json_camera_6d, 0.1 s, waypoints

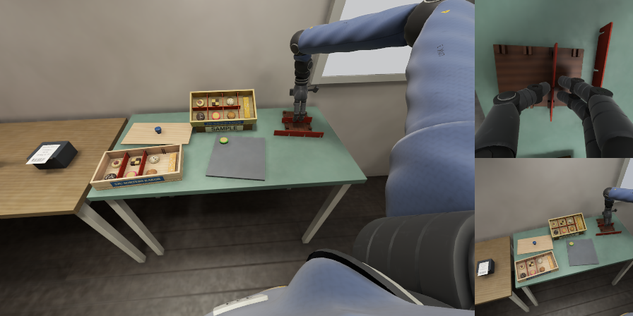R 323 -225 1014, 11 75 66, -10 67 -74, 12, tips 0 -18 176, 15 17 178, -15 17 178. Base. Camera 632, 0 -69 -72
{"arm": {"position": [0.323, -0.225, 1.014], "rotation": [0.989, -0.010, -0.147, -0.103, 0.667, -0.738], "gripper": 0.012, "thumb": [0.000, -0.018, 0.176], "index": [0.015, 0.017, 0.178], "middle": [-0.015, 0.017, 0.178]}, "base": [0.000, 0.000, 0.000]}

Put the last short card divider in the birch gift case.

{"arm": {"position": [0.323, -0.224, 1.016], "rotation": [0.989, -0.009, -0.146, -0.103, 0.668, -0.737], "gripper": 0.012, "thumb": [0.000, -0.019, 0.176], "index": [0.015, 0.017, 0.178], "middle": [-0.015, 0.017, 0.178]}, "base": [0.000, 0.000, 0.000]}
